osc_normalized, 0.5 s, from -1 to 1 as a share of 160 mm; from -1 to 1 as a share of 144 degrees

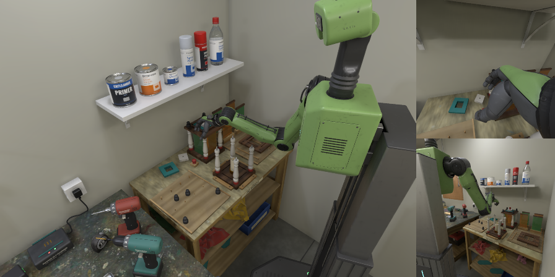R 611 -311 302, 47 24 -85, 59 -80 10, 64, tips 15 8 124, 24 86 125, 6 86 125, -10 40 66. Base. Camera 163 712 1067, 30 -76 -58, -94 -33 -5

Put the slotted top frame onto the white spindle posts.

[0.001, -0.002, -0.147, -0.001, 0.000, -0.001, -0.33, 0.000, 0.000, 0.000, 0.000, 0.000, 0.000, 0.000, 0.000, 0.000, 0.000, 0.000, 0.000, 0.000, 0.000, 0.000]
